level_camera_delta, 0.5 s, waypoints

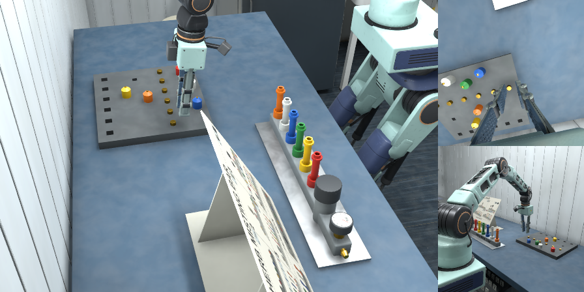R -92 746 1103, -13 99 -2, 21 1 -98, 27. Base. Camera 834, 0 62 78, 100 1 0

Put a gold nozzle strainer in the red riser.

R474524506500500497500 B501500500
